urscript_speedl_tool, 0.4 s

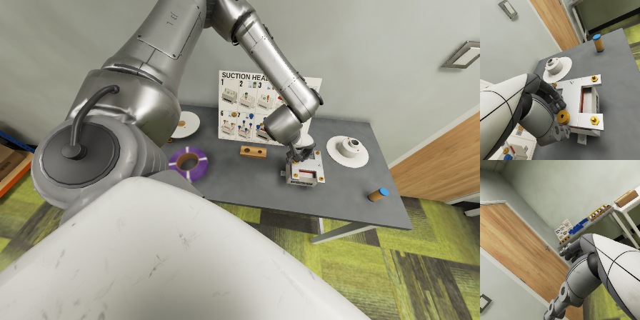R 576 293 -110, 34 17 92, 94 -7 -34, 104, tips 9 -10 133, 25 112 135, 7 113 135, -11 113 131. L 210 501 332, 0 100 -1, -90 -1 -43, 33, tips 14 -25 134, 26 -75 135, 6 -73 135, -11 -44 65. Base. Head 38 57. Camera 620, 0 84 55, 100 0 0

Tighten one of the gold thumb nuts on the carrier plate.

speedl(in_tool([-0.002, 0.003, 0.000, 0.00, 0.00, 0.00]), a=5) # right
rq_move(0) # right
set_thumb([0.000, 0.000, 0.000]) # right
set_index([0.000, 0.000, 0.000]) # right
set_middle([0.000, 0.000, 0.000]) # right
set_ring([0.000, 0.000, 0.000]) # right
speedl(in_tool([0.002, -0.002, -0.002, 0.01, 0.00, -1.90]), a=5) # left
rq_move(177) # left
set_thumb([0.001, -0.006, 0.001]) # left
set_index([0.000, 0.002, 0.002]) # left
set_middle([0.003, -0.002, 0.003]) # left
set_ring([0.000, 0.002, 0.007]) # left
set_base([0.000, 0.000, 0.000])
set_head([0.00, 0.00])
